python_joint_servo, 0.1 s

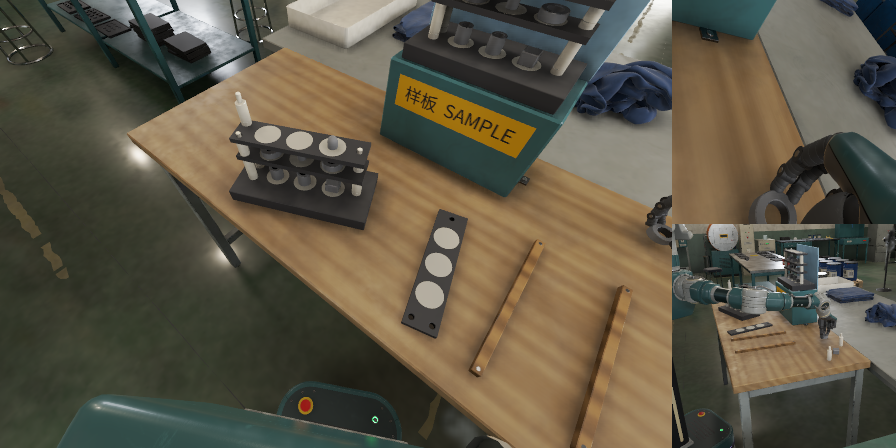R joints 90 84 -100 70 115 -50 -38, 512 -564 38, -2 0 -100, 97 25 -2, 34, tips 15 22 124, 24 71 125, 6 71 125, -9 40 60, -21 41 55. Torso joints 615. Base. Camera 122 5 504, 54 10 -83, 17 -99 -1
arm.servo_j([1.574, 1.462, -1.754, 1.215, 2.007, -0.875, -0.665])
arm.gripper.move(0.034)
arm.move_thumb(0.015, 0.022, 0.124)
arm.move_index(0.024, 0.071, 0.125)
arm.move_middle(0.006, 0.071, 0.125)
arm.move_ring(-0.009, 0.040, 0.060)
arm.move_little(-0.021, 0.041, 0.055)
torso.move(0.615)
base.move(0.000, 0.000, 0.000)

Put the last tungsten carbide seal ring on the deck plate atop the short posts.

arm.servo_j([1.625, 1.520, -1.714, 1.403, 1.862, -0.914, -0.480])
arm.gripper.move(0.019)
arm.move_thumb(0.016, 0.038, 0.121)
arm.move_index(0.023, 0.061, 0.123)
arm.move_middle(0.006, 0.063, 0.123)
arm.move_ring(-0.009, 0.040, 0.058)
arm.move_little(-0.021, 0.041, 0.053)
